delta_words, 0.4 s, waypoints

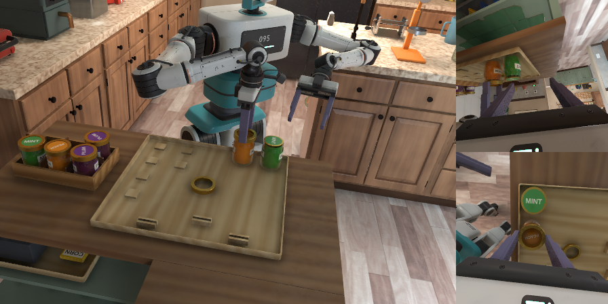R 104 622 1079, 0 100 0, -26 0 -97, 70. L 300 589 1126, -32 47 -82, 93 0 -36, 95. Base. Camera 1636, 4 54 84, 100 -8 0

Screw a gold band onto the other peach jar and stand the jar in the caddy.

R down 5 cw 20 close 10 L right 0 B500500500
